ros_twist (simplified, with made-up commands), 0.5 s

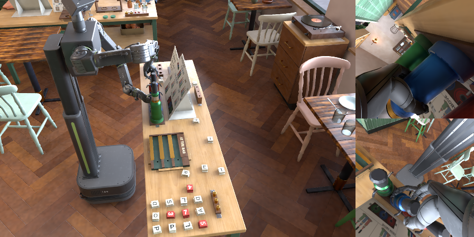R 438 5 290, 48 1 -88, -88 -2 -48, 43, tips 12 12 104, 20 67 105, 5 67 105, -8 34 55, -18 33 50. L 439 4 110, 100 2 0, -2 100 0, 68, tips 12 -1 104, 17 -83 106, 3 -78 106, -10 -79 102, -23 -78 91. Base. Camera 412 -1575 1312, 9 74 -66, 99 -12 -1

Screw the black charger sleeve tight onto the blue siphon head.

right_twist: {linear: {x: -0.002, y: -0.002, z: 0.000}, angular: {x: -0.01, y: -0.01, z: 1.42}}
right_gripper: {position: 0.030}
right_thumb: {thumb_x: 0.000, thumb_y: 0.012, thumb_z: 0.000}
right_index: {index_x: 0.000, index_y: -0.015, index_z: 0.000}
right_middle: {middle_x: 0.000, middle_y: -0.015, middle_z: 0.000}
right_ring: {ring_x: 0.000, ring_y: 0.000, ring_z: 0.000}
right_little: {little_x: 0.000, little_y: 0.000, little_z: 0.000}
left_twist: {linear: {x: 0.000, y: 0.000, z: 0.000}, angular: {x: 0.00, y: 0.00, z: 0.00}}
left_gripper: {position: 0.052}
left_thumb: {thumb_x: 0.002, thumb_y: 0.002, thumb_z: 0.000}
left_index: {index_x: -0.002, index_y: 0.002, index_z: 0.000}
left_middle: {middle_x: 0.000, middle_y: 0.000, middle_z: 0.000}
left_ring: {ring_x: 0.000, ring_y: 0.000, ring_z: 0.000}
left_little: {little_x: 0.000, little_y: 0.000, little_z: 0.000}
cmd_vel: {linear: {x: 0.000, y: 0.000}, angular: {z: 0.000}}
